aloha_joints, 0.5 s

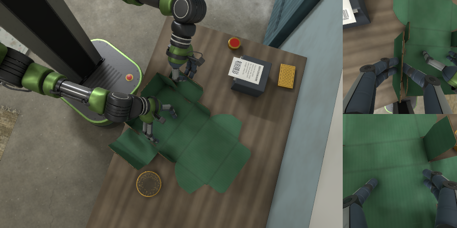R joints -19 5 87 31 -55 88, 595 -28 21, 54 -6 -84, -3 -100 5, 98, tips 0 -58 145, 12 56 147, -12 59 145. L joints 2 5 107 46 -92 90, 555 146 126, 35 -9 -93, -2 -100 9, 3, tips 0 9 143, 12 -10 145, -12 -12 145. Torso joints 664. Base. Camera 710 -116 929, -14 15 -98, 78 63 -1
[0.043, 0.084, 1.868, 0.808, -1.613, 1.571, 0.03, 0.000, 0.009, 0.143, 0.012, -0.010, 0.145, -0.012, -0.012, 0.145, -0.330, 0.090, 1.520, 0.549, -0.958, 1.532, 0.78, 0.000, -0.058, 0.145, 0.012, 0.056, 0.147, -0.012, 0.059, 0.145, 0.664, 0.000, 0.000, 0.000]

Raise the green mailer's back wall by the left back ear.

[0.081, 0.117, 1.931, 0.832, -1.705, 1.619, 0.11, 0.000, 0.015, 0.145, 0.012, -0.014, 0.146, -0.012, -0.015, 0.147, -0.331, 0.096, 1.484, 0.545, -0.949, 1.526, 0.77, 0.000, -0.058, 0.145, 0.012, 0.057, 0.147, -0.012, 0.057, 0.146, 0.663, 0.000, 0.000, 0.000]
